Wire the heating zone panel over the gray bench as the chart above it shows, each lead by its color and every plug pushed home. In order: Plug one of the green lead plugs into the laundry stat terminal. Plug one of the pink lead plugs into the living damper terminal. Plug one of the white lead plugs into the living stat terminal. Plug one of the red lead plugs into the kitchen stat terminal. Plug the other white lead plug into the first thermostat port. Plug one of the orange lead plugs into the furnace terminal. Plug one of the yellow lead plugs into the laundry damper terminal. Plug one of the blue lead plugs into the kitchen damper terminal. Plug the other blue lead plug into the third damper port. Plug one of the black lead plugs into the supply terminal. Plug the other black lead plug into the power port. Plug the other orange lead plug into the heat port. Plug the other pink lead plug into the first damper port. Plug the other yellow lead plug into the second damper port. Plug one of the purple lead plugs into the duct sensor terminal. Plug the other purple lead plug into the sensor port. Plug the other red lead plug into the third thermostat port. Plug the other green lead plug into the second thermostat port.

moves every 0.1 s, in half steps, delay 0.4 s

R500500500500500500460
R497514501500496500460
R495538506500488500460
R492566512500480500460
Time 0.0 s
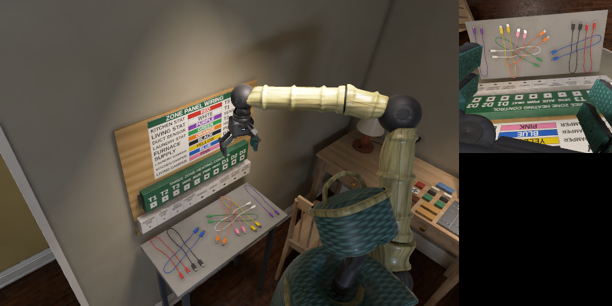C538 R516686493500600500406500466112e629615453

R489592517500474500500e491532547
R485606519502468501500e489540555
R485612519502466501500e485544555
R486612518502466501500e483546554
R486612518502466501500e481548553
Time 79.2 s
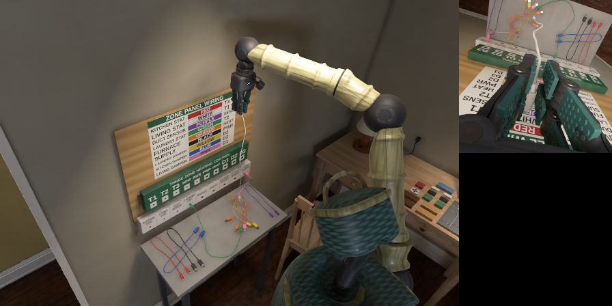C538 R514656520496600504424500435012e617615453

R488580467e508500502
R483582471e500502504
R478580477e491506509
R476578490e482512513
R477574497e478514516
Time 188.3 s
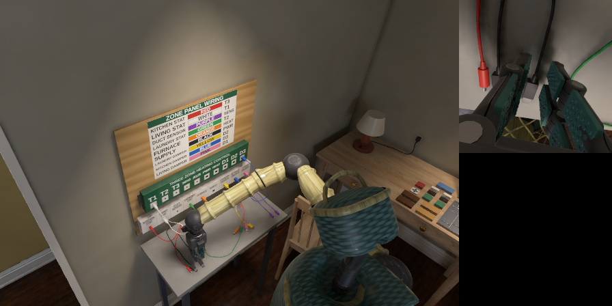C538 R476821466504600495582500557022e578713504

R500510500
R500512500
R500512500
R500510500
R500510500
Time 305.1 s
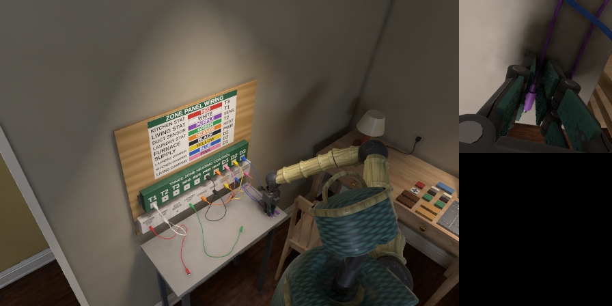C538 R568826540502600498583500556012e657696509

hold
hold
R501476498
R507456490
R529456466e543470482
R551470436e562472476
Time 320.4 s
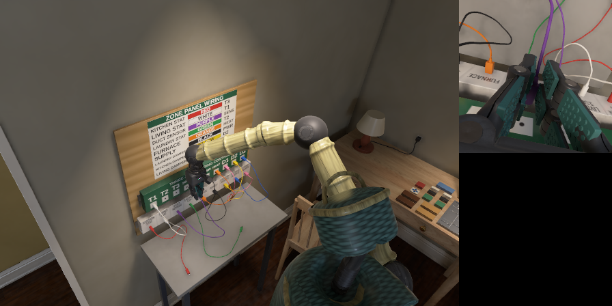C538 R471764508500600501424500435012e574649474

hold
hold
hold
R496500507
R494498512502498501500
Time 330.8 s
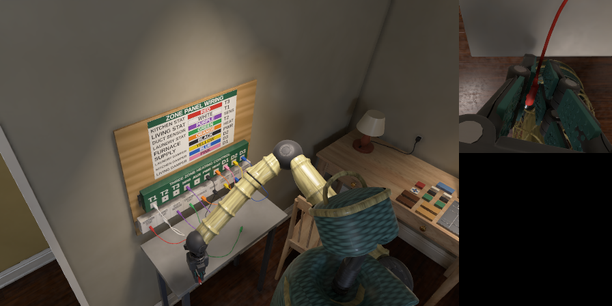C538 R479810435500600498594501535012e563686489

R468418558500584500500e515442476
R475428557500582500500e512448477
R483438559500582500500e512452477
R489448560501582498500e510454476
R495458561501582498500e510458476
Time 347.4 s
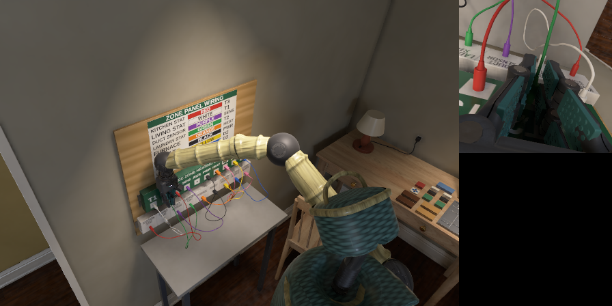C538 R442765496499600501425500434012e551663467

hold
R503494495
R507480490
R515466485501500503540
R524456479501500503540
R537450472504502502531
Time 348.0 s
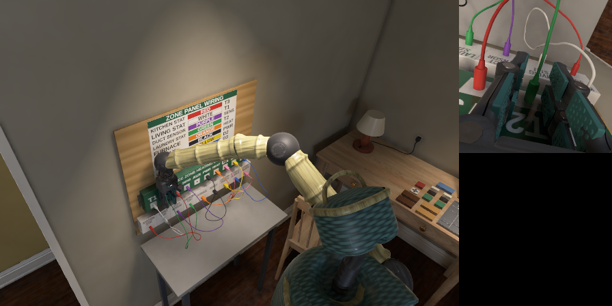C538 R442765496499600502425501434028e551662467

R556446466507504504500
R575444464508506506540e578410475
R592446483507506508540
R605456505507506508530
R607468528508506506500
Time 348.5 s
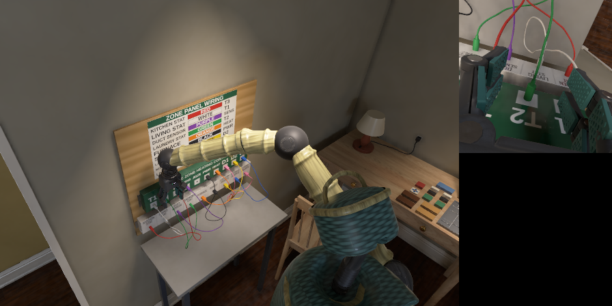C538 R448756492497600504424500435071e558651464

R605476541508506506500e593450494
R602478546509506505500e591458498
R606480548509508505500e588462496
R604480547509508505500
R604480547509506505500
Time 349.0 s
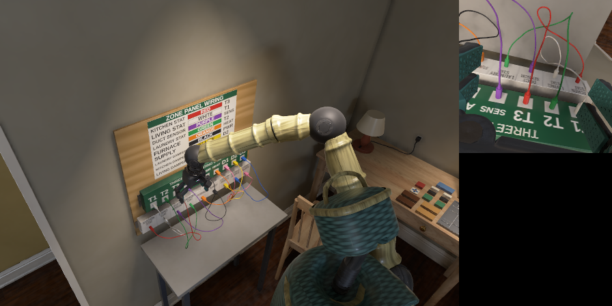C538 R473743490490599513421500439112e581629457

R603480549509506505500
R603480549509506505500e587478489
R598482546507506504500
R589484542507506504500
R566486530505504503500
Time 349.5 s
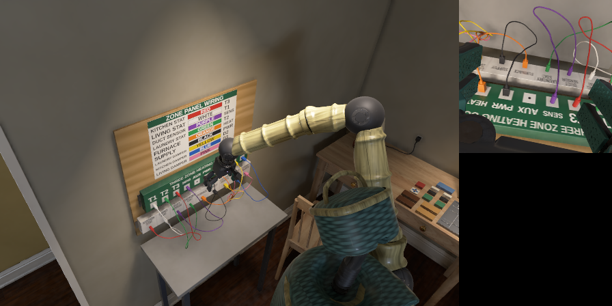C538 R501738503485596522417500444112e606618455

R542490519504502500500
R521496511503502499500
hold
hold
hold
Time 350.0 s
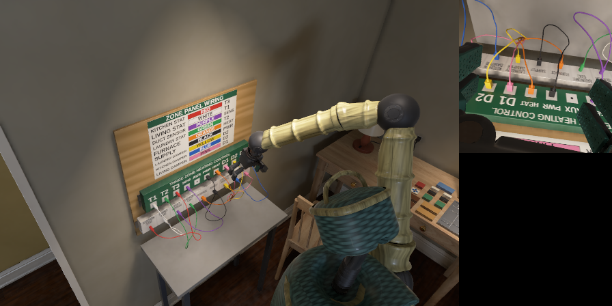C538 R526733514481594529415499448112e627613452

hold
hold
hold
hold
hold
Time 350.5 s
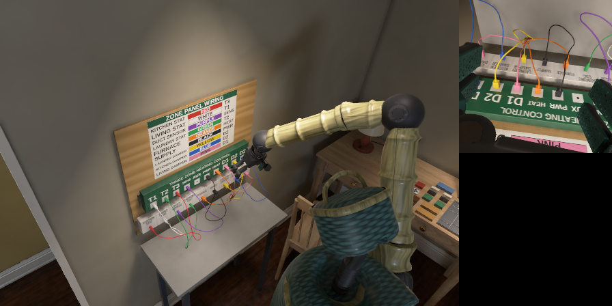C538 R529732515481594530414500449112e628613451

hold
hold
hold
hold
hold
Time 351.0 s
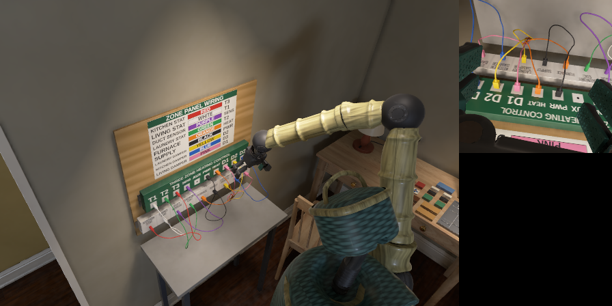C538 R529732515482594530414500449112e628613451

hold
hold
hold
hold
hold
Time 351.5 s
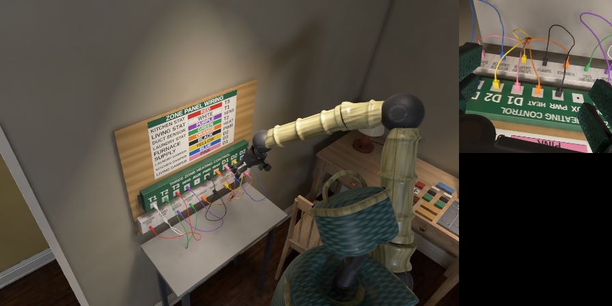C538 R529732515482594530414500449112e628613451

done
